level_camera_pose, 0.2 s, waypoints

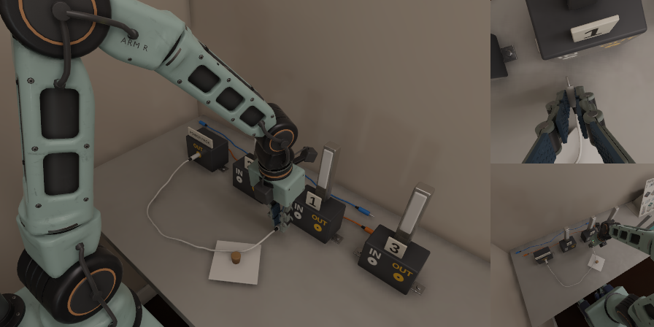R 85 587 536, 13 98 16, 74 1 -68, 11. Camera 643, 1 62 79, 100 -1 0
R521647384513598516574501432011

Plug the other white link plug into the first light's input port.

R522647384513598515573501432000
